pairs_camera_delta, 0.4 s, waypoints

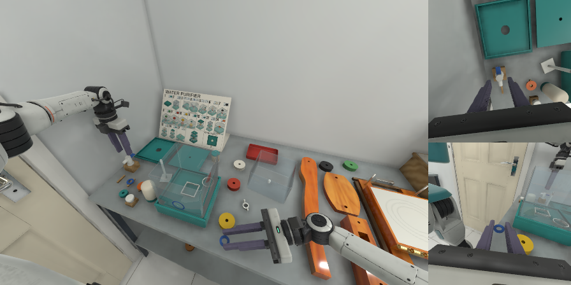R 40 296 471, -95 24 20, 1 -62 78, 29. L -410 37 704, 0 79 62, 94 22 -27, 46. Base. Head 20 38. Camera 585, 0 -79 -62

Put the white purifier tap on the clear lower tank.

R: rotation rx=+0.0 ry=-0.1 rz=-0.1 grip=-3 | L: position x=+0 y=+47 z=+39 rotation rx=-0.5 ry=+0.0 rz=+0.0 | base forward=+0 left=+0 turn_left=+0.0
